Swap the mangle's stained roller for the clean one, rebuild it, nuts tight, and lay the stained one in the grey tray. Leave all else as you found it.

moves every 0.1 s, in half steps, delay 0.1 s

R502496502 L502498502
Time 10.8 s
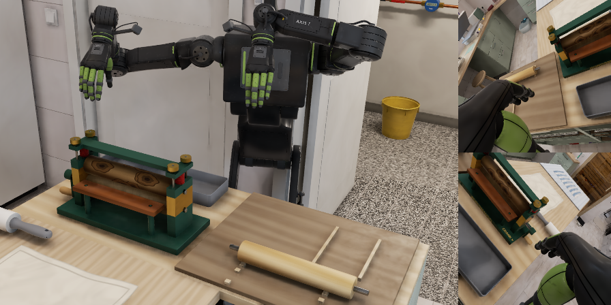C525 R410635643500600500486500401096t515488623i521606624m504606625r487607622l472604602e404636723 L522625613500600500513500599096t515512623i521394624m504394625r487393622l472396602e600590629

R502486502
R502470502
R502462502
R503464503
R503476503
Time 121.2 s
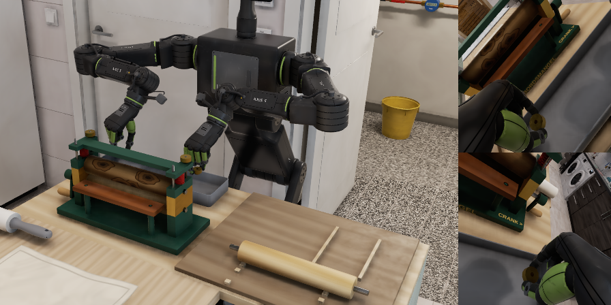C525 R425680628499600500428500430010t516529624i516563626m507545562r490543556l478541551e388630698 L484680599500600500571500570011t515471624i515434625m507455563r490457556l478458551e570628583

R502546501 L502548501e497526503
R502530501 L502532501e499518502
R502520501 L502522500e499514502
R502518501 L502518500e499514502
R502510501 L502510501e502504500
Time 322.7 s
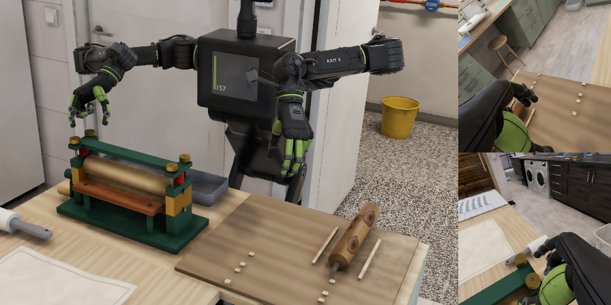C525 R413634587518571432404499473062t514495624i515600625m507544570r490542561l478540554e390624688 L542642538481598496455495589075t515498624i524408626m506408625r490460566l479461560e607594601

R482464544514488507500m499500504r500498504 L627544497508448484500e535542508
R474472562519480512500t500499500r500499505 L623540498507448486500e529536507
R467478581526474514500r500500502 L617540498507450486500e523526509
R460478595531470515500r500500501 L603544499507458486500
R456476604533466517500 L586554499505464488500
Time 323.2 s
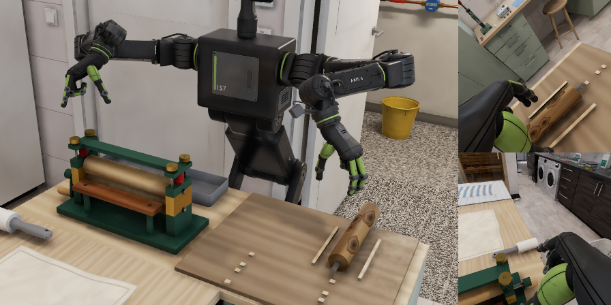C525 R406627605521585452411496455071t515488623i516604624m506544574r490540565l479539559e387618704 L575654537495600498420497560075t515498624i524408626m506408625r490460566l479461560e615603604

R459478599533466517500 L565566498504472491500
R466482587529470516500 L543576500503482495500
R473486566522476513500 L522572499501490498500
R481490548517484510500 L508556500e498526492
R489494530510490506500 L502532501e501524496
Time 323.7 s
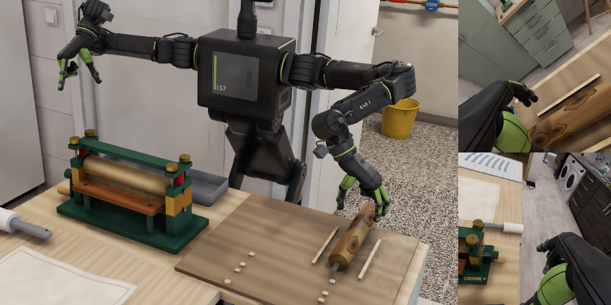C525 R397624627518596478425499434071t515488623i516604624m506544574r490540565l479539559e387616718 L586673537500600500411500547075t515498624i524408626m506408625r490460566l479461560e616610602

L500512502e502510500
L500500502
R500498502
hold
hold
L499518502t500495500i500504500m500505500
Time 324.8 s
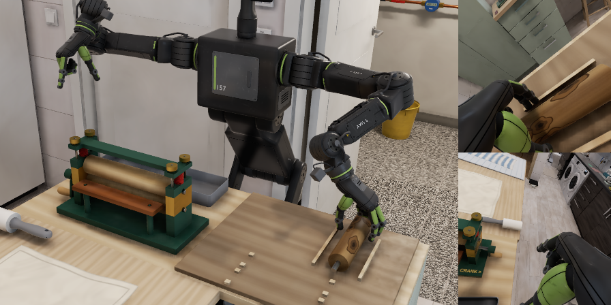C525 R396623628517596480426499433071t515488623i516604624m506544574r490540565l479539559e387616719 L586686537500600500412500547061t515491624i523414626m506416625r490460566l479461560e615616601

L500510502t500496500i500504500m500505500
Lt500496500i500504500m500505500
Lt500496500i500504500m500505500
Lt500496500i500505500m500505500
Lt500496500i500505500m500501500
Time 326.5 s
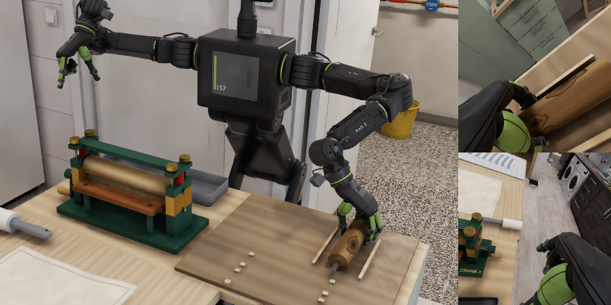C525 R396623628517596480426499433071t515488623i516604624m506544574r490540565l479539559e387616719 L586688537500600500412500547041t515481624i524425625m506424625r491460560l479461554e615616600

hold
hold
L500466502r499499499l500499499
L499440502
L493418506500504500500
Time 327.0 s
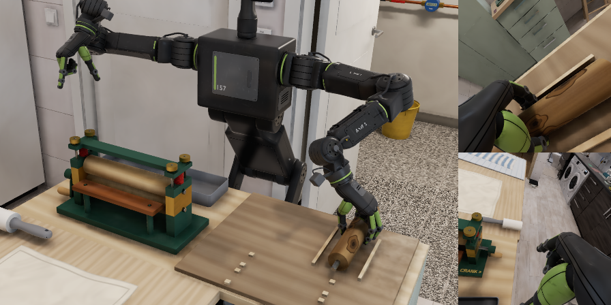C525 R396623628517596480426499433071t515488623i516604624m506544574r490540565l479539559e387616719 L586684536500600500412500547041t515481624i524425625m506424625r490459557l479460552e616615601

L484406512500510500500r500499499l500499499
L465412523500522500500
L443434537500534500500e504480507
L425462546500544500500e501486504
L412480553500550500500e498490500
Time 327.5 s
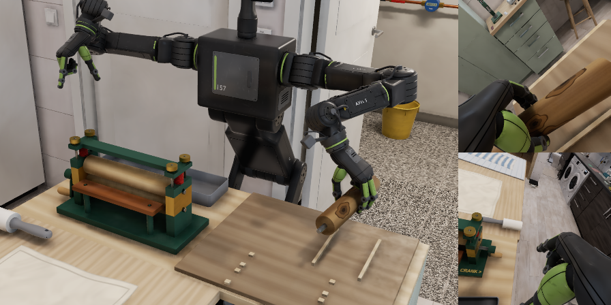C525 R396623628517596480426499433071t515488623i516604624m506544574r490540565l479539559e387616719 L576665542500600500423500564041t516481624i524425625m506424625r490458556l478459551e618611604

L400490562500558500500e493492496
L391490566498564500500e487488491
L387492569500566500500e480486484
L389494569500564500500e470484479
L391494566500558502500e461480475
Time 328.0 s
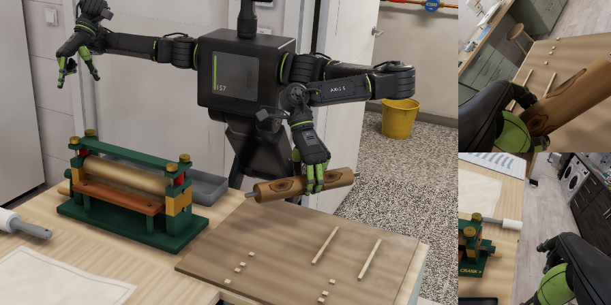C525 R396623628517596480426499433071t515488623i516604624m506544574r490540565l479539559e387616719 L548663558501600500470501595041t516481624i524425625m506424625r490458556l478459551e613608601

L392494564500552502500e449476469
L396494563500544502500e438476466
L397494565500538502500e423476464
L396496563500530500500e410472463
L394496563500524500500e394476465
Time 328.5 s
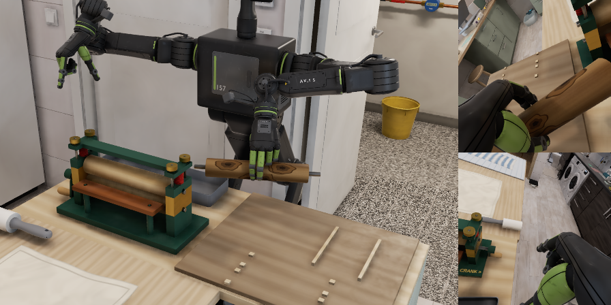C525 R396623628517596480426499433071t515488623i516604624m506544574r490540565l479539559e387616719 L519663575500600499513501599041t516481624i524425625m506424625r490458556l478459551e594601591

L395496565500520502500e384478473
L391496566500516502500e375480480
L389496567500514500500e366484490
L389496569500514500500e367488502
L389498569500514502500e371494514
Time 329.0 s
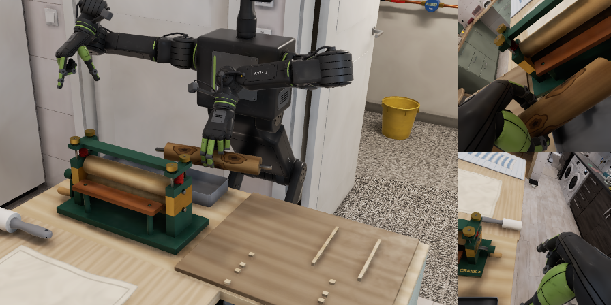C525 R396624628517596480426499433071t515488623i516604624m506544574r490540565l479539559e387616719 L488664593501600499529501596041t516481624i524425625m506424625r490458556l478459551e559596587

L391498568500514502500
L402496562500512502500
L414500552500510502500
L432516542500508502500e428516524
L451536533499508502500e439522521
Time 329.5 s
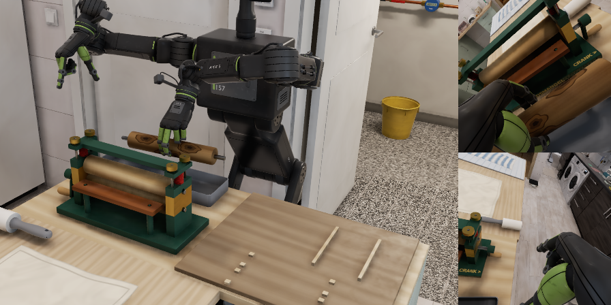C525 R396624629517596480426499433071t515488623i516604624m506544574r490540565l479539559e387616719 L460665609500600499540500592041t516481624i524425625m506424625r490458556l478459551e532598593

L472554519e456532513
L489566507e470540505
L500566502e482542500
L502556501e490550494
L502540501e496550493
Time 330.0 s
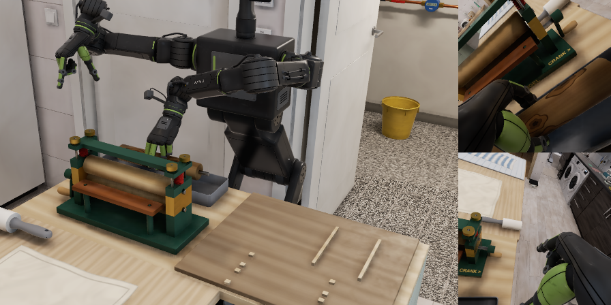C525 R396624628517596480426499433071t515488623i516604624m506544574r490540565l479539559e387616718 L454682613500600499542501591041t516481624i524425625m506424625r490458556l478459551e524610594

L502526501e500536494
L504516501
L504512501500500500500
L502506501
hold
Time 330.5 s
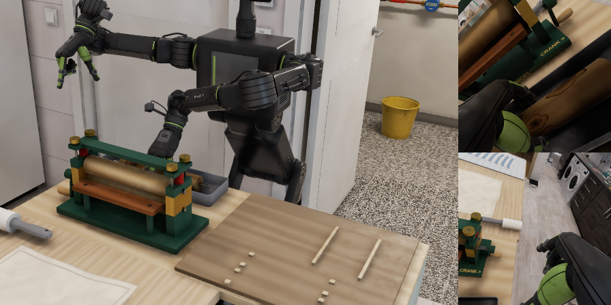C525 R396623629517596480426499433071t515488623i516604624m506544574r490540565l479539559e387616719 L454690613499600499542501591041t516481624i524425625m506425625r490458556l478459551e524616594

hold
hold
L502502501t502477494i498512498m500511497
L502500501t500501500i500501500m500501500
Lt500502500i500498500m500498500
L502498501t500504500i501496500m500496500
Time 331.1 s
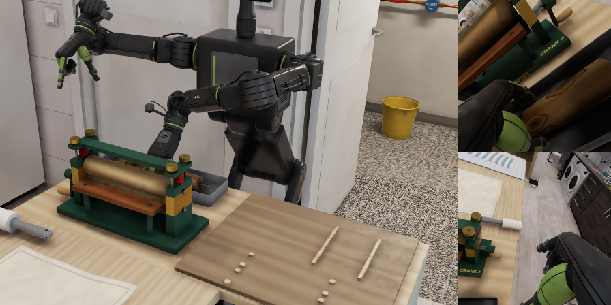C525 R396624629517596480426499433071t515488623i516604624m506544574r490540565l479539559e387616718 L454690612500600499542501591045t515483624i524424625m506423625r490458556l478459551e524616594

Lt500511500i500489500m500489500r500501502l500501501
L502492501t500515500i500485500m500485500r500503503l501503503
L504472501t500510500i500491500m500491500r500501506l500502505
L504450499t500503500i500498500m500494500r500501504l500501503
L502422500m500497500r500500504l500500502
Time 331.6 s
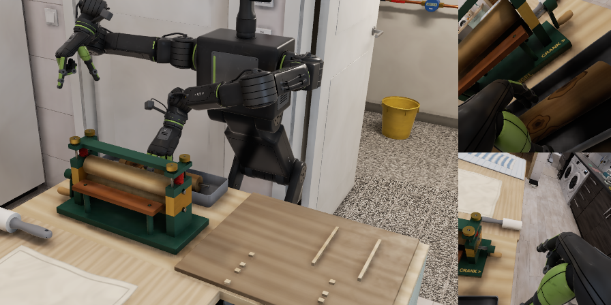C525 R396623629517596480426499433071t515488623i516604624m506544574r490540565l479539559e387616718 L454684613500600499542501591070t515496624i524411625m506410625r490460561l478461555e525613594

L504402499m500501500l501500502e515442502
L511396495r500500502e521438503
L520404491r500500502e533446498
L536414481500502500500r500500502l500500502e549456490
L550424471e563462486
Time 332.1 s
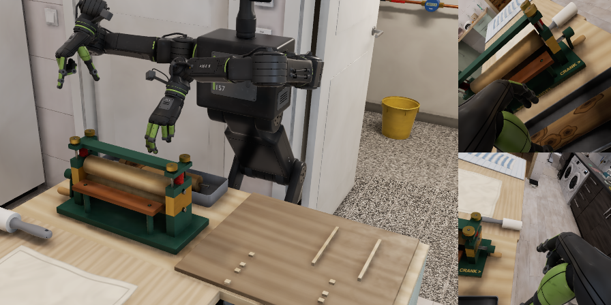C525 R396623629518596480426499433071t515488623i516604624m506544574r490540565l479539559e387616718 L458659610499600499543501590068t515495624i524412626m506411625r490460565l479461558e533598593

L566436461r500500501e578470483
L577446454l500500501e592478481
L590446447500502500500e611482483
L601442442
L606440438
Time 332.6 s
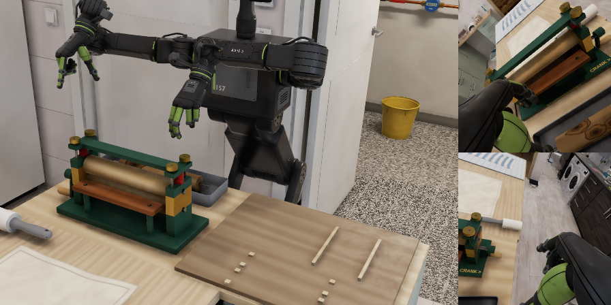C525 R396623629518596480426499432071t515488623i516604624m506544574r490540565l479539559e387616719 L480643597499600499544501590068t515495624i524412626m506411625r490460566l478461559e562592588

L606440438501502498500
L604440439
L602442439500502500500e616510527
L592448446e598510529
L576456456
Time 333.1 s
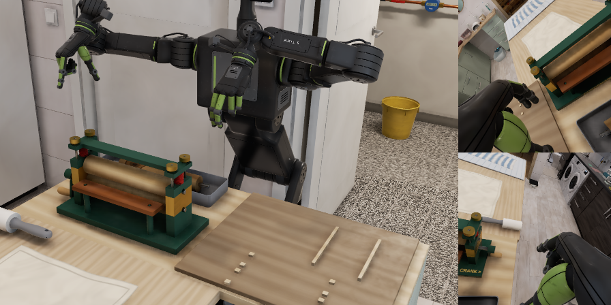C525 R396623629518596480426499432071t515488623i516604624m506544574r490540565l479539559e387616719 L508628581499600499545501589068t515495624i524412626m506411625r490460566l478461559e594595593

L556468468
L538480478
L518488491
L506494499500502500500
hold
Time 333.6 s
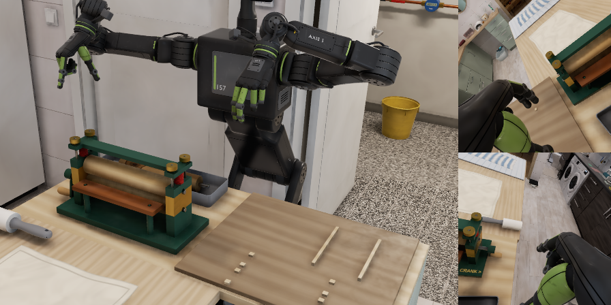C525 R396623628517596480426499433071t515488623i516604624m506544574r490540565l479539559e387616719 L516623576499600500546501589068t515495624i524412626m506411625r490460566l478461559e602597596

hold
hold
hold
L502502501
hold
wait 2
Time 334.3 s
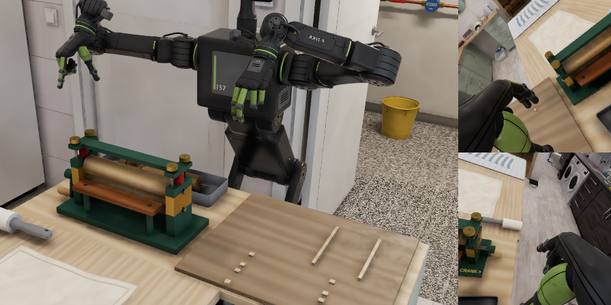C525 R396623629517596480426499433071t515488623i516604624m506544574r490540565l479539559e387616719 L516624576499600500546501589068t515495624i524412626m506411625r490460566l478461559e602597596

hold
hold
hold
hold
hold
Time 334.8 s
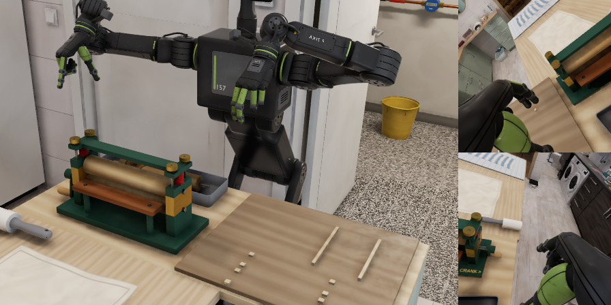C525 R396623629517596480426499433071t515488623i516604624m506544574r490540565l479539559e387616719 L516624576499600500546501589068t515495624i524412626m506411625r490460566l478461559e602597596

hold
hold
hold
hold
hold
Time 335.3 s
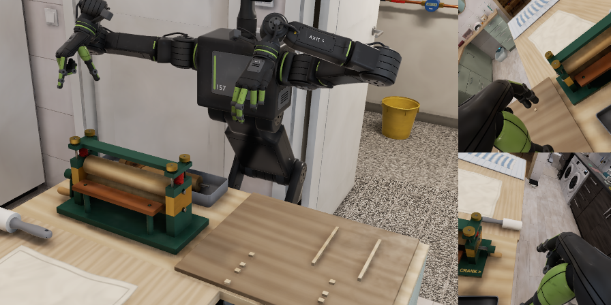C525 R396623629517596480426499433071t515488623i516604624m506544574r490540565l479539559e387616719 L516624576499600500546501589068t515495624i524412626m506411625r490460566l478461559e602597596

done
